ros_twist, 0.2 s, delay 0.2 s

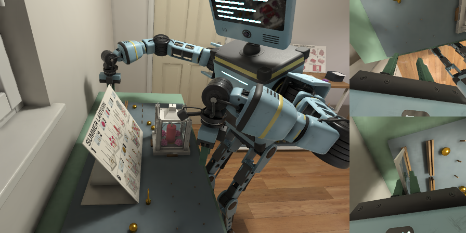R 585 -487 975, 1 0 -100, -93 37 -1, 11. L 483 280 1092, 0 0 -100, -76 -65 0, 47. Base. Camera 827 648 1514, -45 -73 -51, -88 47 8

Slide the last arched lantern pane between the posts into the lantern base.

right_twist: {linear: {x: 0.001, y: -0.001, z: 0.015}, angular: {x: 0.00, y: 0.00, z: 0.00}}
right_gripper: {position: 0.000}
left_twist: {linear: {x: 0.000, y: 0.000, z: 0.000}, angular: {x: 0.00, y: 0.00, z: 0.00}}
left_gripper: {position: 0.047}
cmd_vel: {linear: {x: 0.000, y: 0.000}, angular: {z: 0.00}}
